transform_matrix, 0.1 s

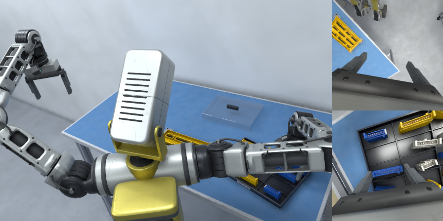R 188 -479 39, -21 27 -94, 79 62 0, 86. L 347 328 440, 0 0 -100, 0 100 0, 110. Base. Camera -566 -153 927, 82 8 -57, -2 -99 -17
right matrix: -0.580 0.786 -0.213 0.188 0.737 0.618 0.273 -0.479 0.346 0.001 -0.938 0.039; gripper: 0.086
left matrix: -1.000 -0.002 0.001 0.347 -0.002 1.000 0.000 0.328 -0.001 0.000 -1.000 0.440; gripper: 0.110
base: 0.000 0.000 0.000

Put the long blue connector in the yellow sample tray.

right matrix: -0.581 0.786 -0.213 0.187 0.737 0.618 0.272 -0.479 0.346 0.001 -0.938 0.037
